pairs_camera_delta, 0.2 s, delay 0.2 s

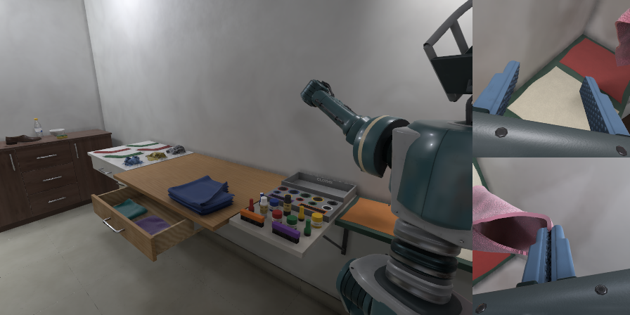R 844 -227 673, 50 44 75, 40 -88 25, 3. L 741 -6 979, 92 38 -7, -19 28 -94, 66. Base. Camera 1403, -1 -96 -29

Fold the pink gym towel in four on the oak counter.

R: position x=-4 y=-1 z=-1 rotation rx=+0.1 ry=+0.1 rz=-0.3 grip=+1 | L: position x=-3 y=-1 z=+0 rotation rx=+0.0 ry=+0.0 rz=-0.2 | base forward=-82 left=+20 turn_left=+4.6
